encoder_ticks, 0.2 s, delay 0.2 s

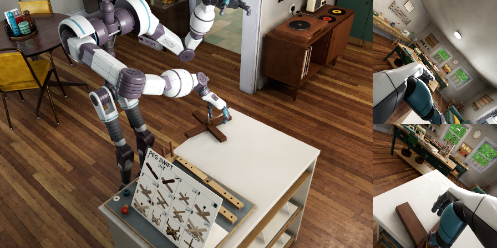R joints 97 9 -114 97 41 -67 98, 643 185 74, 2 -1 -100, 99 15 1, 56, tips 21 15 152, 33 91 155, 9 91 155. L joints 17 39 47 131 69 -71 79, 519 488 562, 68 -72 -12, -73 -68 -3, 119, tips 21 13 152, 30 -130 154, 6 -130 154. Torso joints 552. Base. Camera 1613 -1043 1329, -54 55 -64, 74 67 -6
3150,2148,753,3148,2519,1284,3164,56,21,15,152,33,91,155,9,91,155,2243,2486,2586,3540,2828,1242,2948,119,21,13,152,30,-130,154,6,-130,154,552,0,0,2048

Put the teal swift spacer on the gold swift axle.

3193,2166,776,3189,2553,1260,3157,47,21,24,154,33,91,155,9,91,155,2243,2486,2587,3541,2828,1242,2948,119,21,13,152,30,-130,154,6,-130,154,551,0,0,2048
